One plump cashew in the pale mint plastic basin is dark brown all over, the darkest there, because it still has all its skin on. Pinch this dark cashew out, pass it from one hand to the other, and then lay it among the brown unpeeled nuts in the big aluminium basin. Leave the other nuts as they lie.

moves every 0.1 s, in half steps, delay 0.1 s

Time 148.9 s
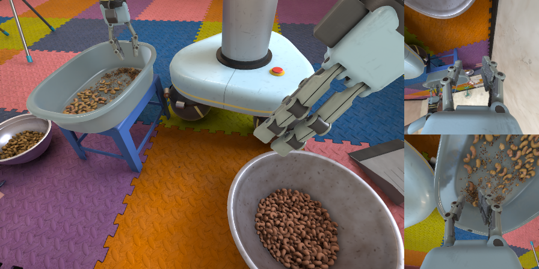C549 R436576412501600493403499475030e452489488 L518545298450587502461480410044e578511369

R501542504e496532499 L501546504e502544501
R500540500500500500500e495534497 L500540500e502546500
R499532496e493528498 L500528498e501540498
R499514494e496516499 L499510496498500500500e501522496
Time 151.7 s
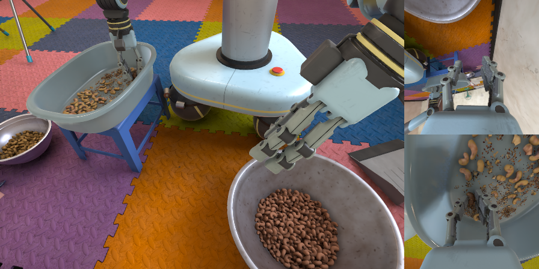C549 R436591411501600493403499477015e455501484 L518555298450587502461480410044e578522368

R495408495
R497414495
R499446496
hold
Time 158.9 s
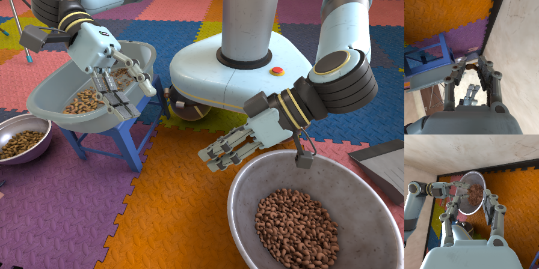C549 R467552323561552441429569487050e464523430 L500577311424564494477464410027e574523385

R488490511 L594568512489486472500
L594568512489486472500
L594568514491486471500
L594566512491488471500
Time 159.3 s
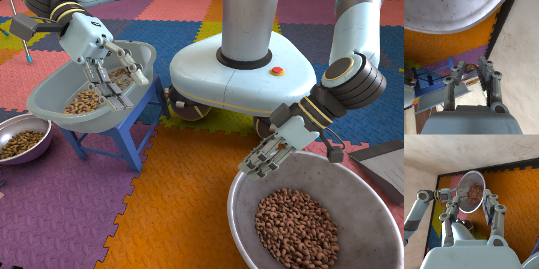C549 R465550326562552441429569487050e459522433 L520591313439577482478462410027e584522392

L594566512491488471500
L596568511488486470500
L594570512488486470500
L589574509491486471500
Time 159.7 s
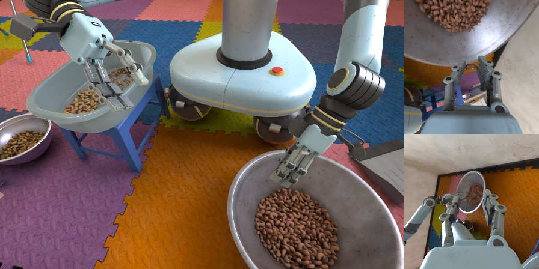C549 R465550326562552441429569487050e460522433 L540606316458586472478460411027e591520397

L582580506491486471500
L572590499490486469500
L558598494490486469500
L541598490492490475500
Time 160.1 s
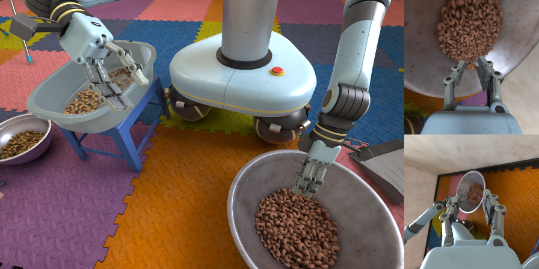C549 R465550326562552441429569487050e460522433 L557624316479590463478459412027e591520396

L524590488494494483500
L509576487
L500558490
L498536492
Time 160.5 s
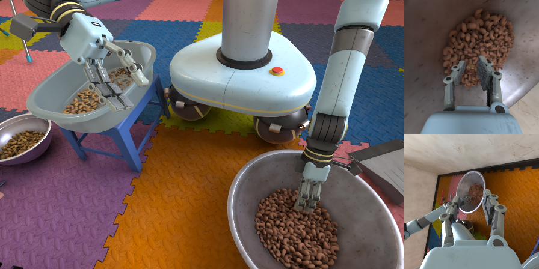C549 R465550326562552441429569487050e460523433 L561642314489590459477457413027e582523380

hold
hold
R500498500
hold
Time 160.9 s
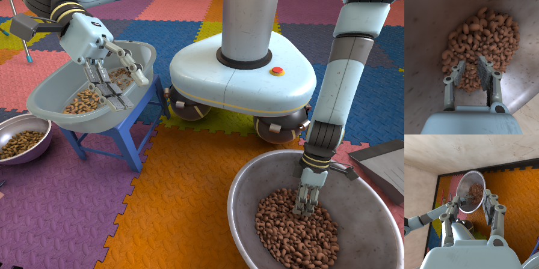C549 R465550326562552441429569487050e460522433 L561645313490591459477458412027e578522372

hold
hold
L500500500
hold
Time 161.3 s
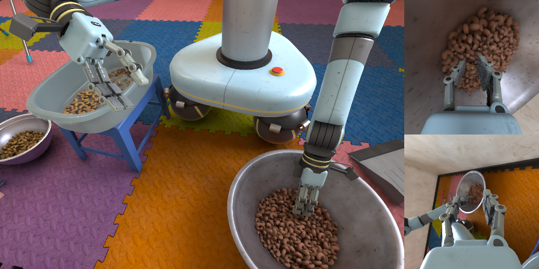C549 R465550326562552441429569487050e460522433 L561645313490591459477458412027e578522372

hold
hold
hold
hold
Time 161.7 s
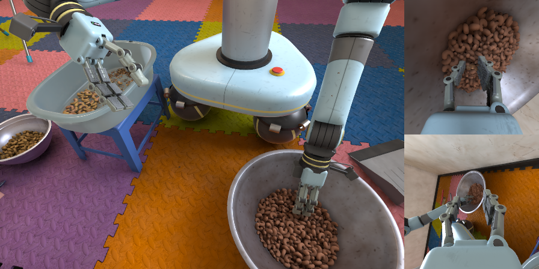C549 R465550326562552441429569487049e460522433 L561645313490591459477458412027e578522372

hold
hold
hold
hold
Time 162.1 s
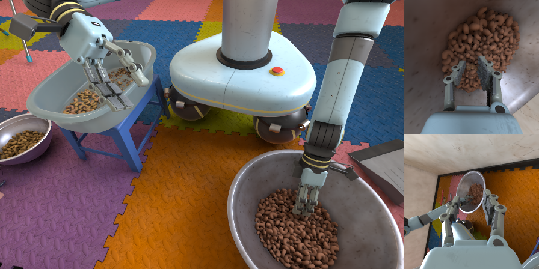C549 R465550326562552441429569487049e460522433 L561645313490591459477458412027e578522372

hold
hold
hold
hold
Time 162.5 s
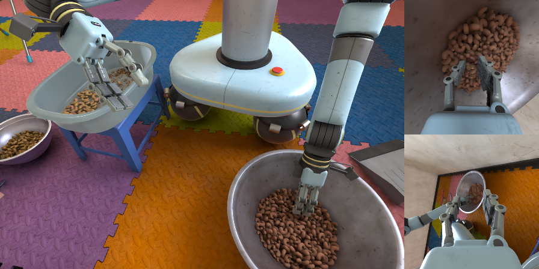C549 R465550326562552441429569487049e460522433 L561645313490591459477458412027e578522372

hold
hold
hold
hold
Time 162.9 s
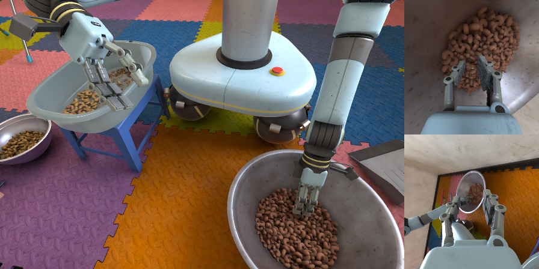C549 R465550326562552441429569487049e460522433 L561645313490591459477458412027e578522372

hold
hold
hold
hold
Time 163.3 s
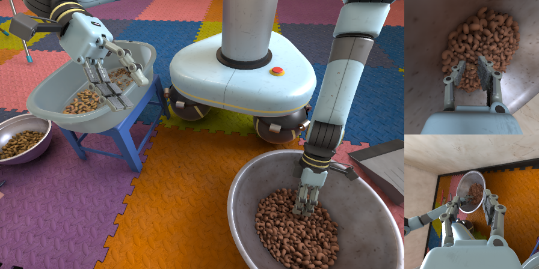C549 R465550326562552441429569487049e460522433 L561645313490591459477458412027e578522372

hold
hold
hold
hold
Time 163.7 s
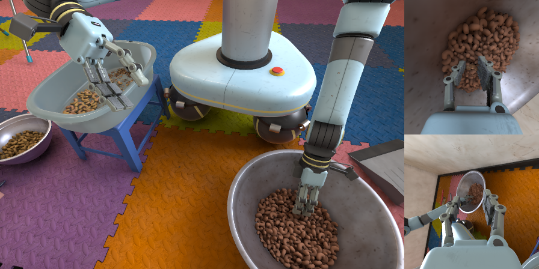C549 R465550326562552441429569487049e460522433 L561645313490591459477458412027e578522372

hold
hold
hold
L500500500500498500512
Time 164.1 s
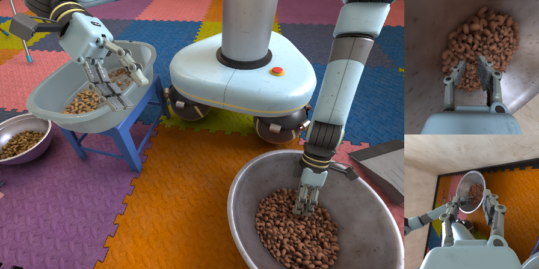C549 R465550326562552441429569487049e460522433 L561645313490591459477458412027e578522372

hold
hold
hold
L500494502
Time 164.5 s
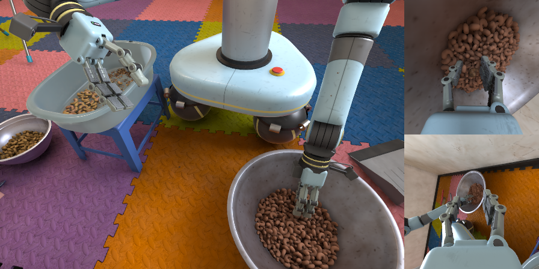C549 R465550326562552441429569487050e460522433 L561645313490591459478458412039e578522372

L502476508
L503454514
L503426522
L505404528498502500511
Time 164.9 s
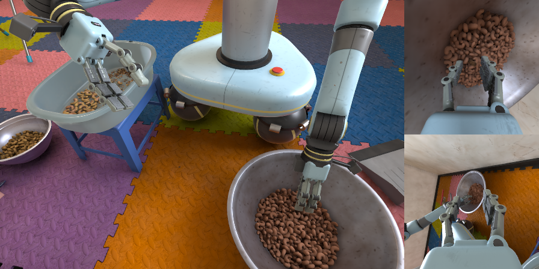C549 R465550326562552441429569487050e460523433 L562638315490591459478458412039e582523381

L506394532
L506392532
L506392532
L508396531500500500500
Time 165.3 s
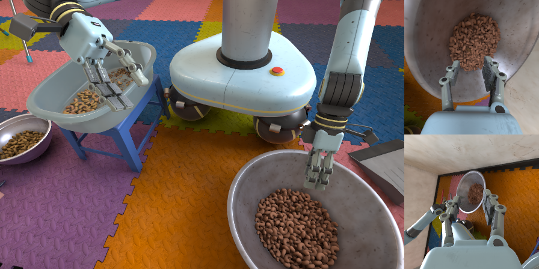C549 R465550326562552441429569487050e459522433 L563616322490591459477458412050e592518403

L507402527
L505420521
L503458512
L500488502
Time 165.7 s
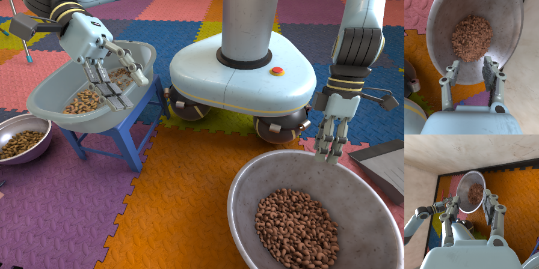C549 R465550326562552441429569487050e459522433 L564597327490591459477458412050e599512416

hold
hold
hold
hold
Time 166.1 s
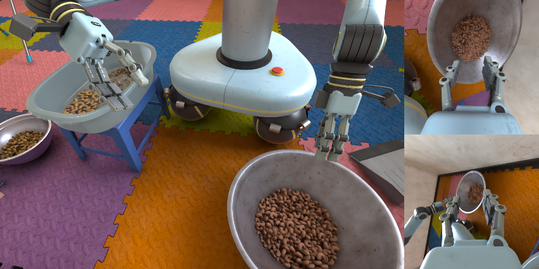C549 R465550326562552441429569487050e460522433 L564597327490591459477458412050e599511417

hold
hold
hold
hold
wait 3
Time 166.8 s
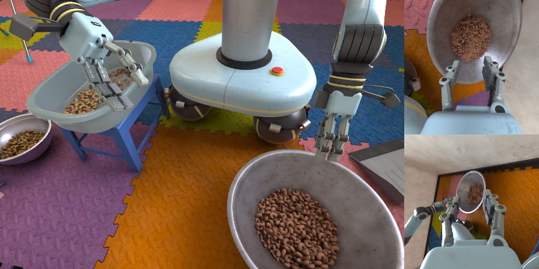C549 R465550326562552441429569487050e460522433 L564597327490591459477458412050e599511417

hold
hold
hold
hold
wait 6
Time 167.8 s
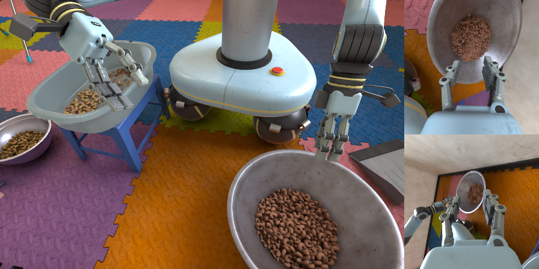C549 R465550326562552441429569487050e460522433 L564597327490591459477458412050e599511417

hold
hold
hold
hold
hold
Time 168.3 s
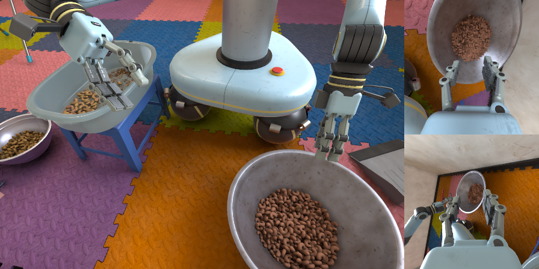C549 R465550326562552441429569487050e460522433 L564597327490591459477458412050e599511417

hold
hold
hold
hold
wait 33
done
